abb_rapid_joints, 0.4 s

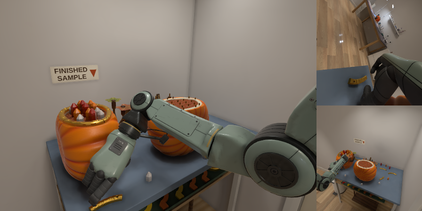R joints 0 18 80 48 -97 -120, 585 156 40, 34 26 -90, -48 87 7, 27, tips 22 25 128, 22 88 130, 8 53 90, -14 49 80. Torso joints 699. Base. Camera 220 336 414, 64 -70 -31, -73 -68 2
MoveAbsJ [0.3,17.7,80.3,47.5,-96.9,-120.5], vmax, fine, tool0;
g_MoveTo 26.9;
Set_thumb [21.8,24.6,128.4];
Set_index [22.2,88.4,129.9];
Set_middle [7.7,52.8,89.6];
Set_ring [-13.7,48.5,80.1];
Set_torso [698.8];
Set_base [0.0,0.0,0.0];

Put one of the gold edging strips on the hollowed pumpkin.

MoveAbsJ [0.3,17.3,75.8,47.2,-92.8,-123.4], vmax, fine, tool0;
g_MoveTo 27.2;
Set_thumb [21.6,24.5,128.3];
Set_index [22.2,88.6,130.0];
Set_middle [7.7,53.0,89.5];
Set_ring [-13.7,48.5,80.2];
